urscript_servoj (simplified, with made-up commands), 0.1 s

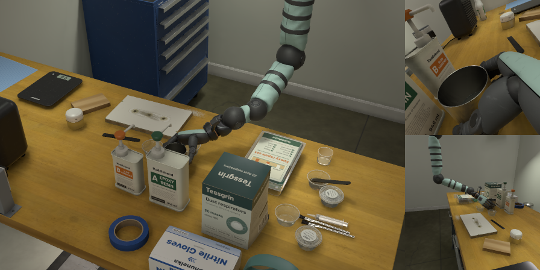R joints 8 -6 83 36 -15 78, 454 -215 54, 84 -7 -53, -9 -100 0, 79, tips 15 3 125, 26 104 125, 5 90 125, -15 89 122, -37 89 109. Torso joints 491. Base. Camera 1506 383 1093, -71 -34 -61, -44 90 1
servoj([0.1410, -0.1038, 1.4458, 0.6231, -0.2571, 1.3529])
rq_move(46)
set_thumb([0.015, 0.003, 0.125])
set_index([0.026, 0.104, 0.125])
set_middle([0.005, 0.090, 0.125])
set_ring([-0.015, 0.089, 0.122])
set_little([-0.037, 0.089, 0.109])
set_torso([0.491])
set_base([0.000, 0.000, 0.0000])

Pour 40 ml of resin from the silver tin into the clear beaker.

rq_move(61)
set_thumb([0.015, 0.007, 0.125])
set_middle([0.005, 0.085, 0.125])
set_ring([-0.015, 0.084, 0.122])
set_little([-0.036, 0.084, 0.109])
